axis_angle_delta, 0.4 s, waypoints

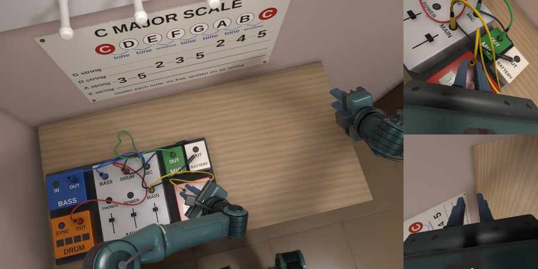R 585 -239 232, 70 1 -71, -70 -12 -70, 26. L 463 184 72, 53 46 -71, 67 -74 1, 15. Base. Camera 347 155 1039, 27 -5 -96, -23 -97 -1

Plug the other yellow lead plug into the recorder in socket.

right position: 0.0 0.0 0.0
left position: 0.1 0.1 0.3; rotation: -0.63 0.40 0.66 0.1; gripper: 0.0
base: 0.0 0.0 0.0
